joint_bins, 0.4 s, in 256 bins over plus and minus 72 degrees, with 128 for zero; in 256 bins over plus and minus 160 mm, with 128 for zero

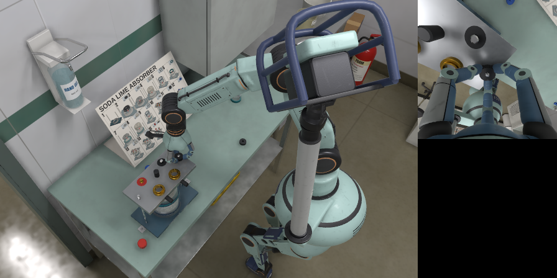R joints -38 13 103 -6 57 126, 355 276 222, 0 0 -100, 9 -100 0, 22, tips 0 -19 145, 16 10 146, -16 11 145. Torso joints 247. Base. Camera -167 767 1283, 37 -47 -80, -78 -62 0

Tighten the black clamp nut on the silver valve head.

128 128 129 128 128 192 0 128 111 141 149 139 150 107 141 149 128 128 128 128
